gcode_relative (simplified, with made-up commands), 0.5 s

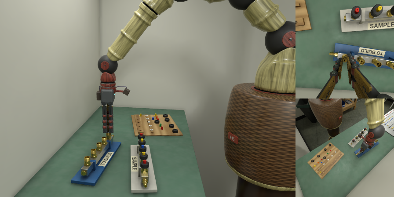R 651 -266 938, 0 0 -100, 23 97 0, 13. Base. Camera 771 769 1333, -27 -93 -24, -96 27 3

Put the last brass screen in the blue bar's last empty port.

G91 G1 X0.2 Y-0.4 Z-0.9 A0.0 B0.0 C0.0 S22.9
